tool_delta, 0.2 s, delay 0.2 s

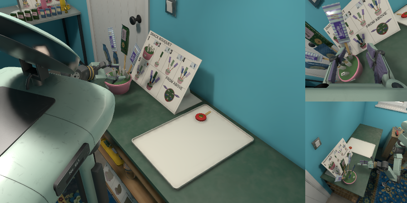R -164 724 1169, 72 34 60, 35 56 -75, 60. Base. Camera 923, 0 61 79, 100 0 0

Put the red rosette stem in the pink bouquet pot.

R556587535475483566509 B500500500
